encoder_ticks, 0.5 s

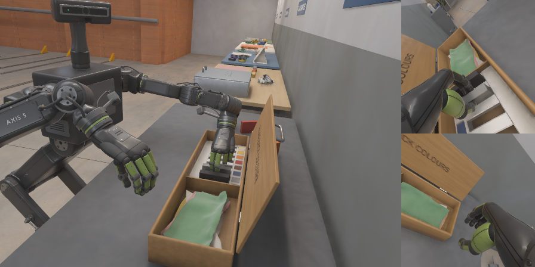R joints 75 79 -50 112 73 -75 32, 484 -385 1009, 16 0 -99, 99 0 16, 37, tips 15 21 124, 21 73 126, 4 73 125, -13 73 122, -28 75 110. L joints 82 16 -73 63 99 -70 -42, 569 -9 874, 1 0 -100, -11 99 0, 20, tips 16 -28 124, 24 -65 125, 7 -62 124, -10 -43 56, -22 -42 51. Torso joints 311. Base. Camera 759 -832 1357, -27 88 -39, 94 33 7
2907,2950,1476,3323,2875,1197,2407,37,15,21,124,21,73,126,4,73,125,-13,73,122,-28,75,110,2977,2226,1216,2760,3178,1250,1571,20,16,-28,124,24,-65,125,7,-62,124,-10,-43,56,-22,-42,51,311,0,0,2048

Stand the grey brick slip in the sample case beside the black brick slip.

2907,2950,1476,3324,2875,1197,2407,37,15,21,125,21,73,126,4,73,125,-12,73,121,-27,75,109,2993,2228,1225,2762,3182,1232,1579,27,15,-26,124,24,-66,125,8,-70,126,-10,-43,56,-22,-42,51,311,0,0,2048
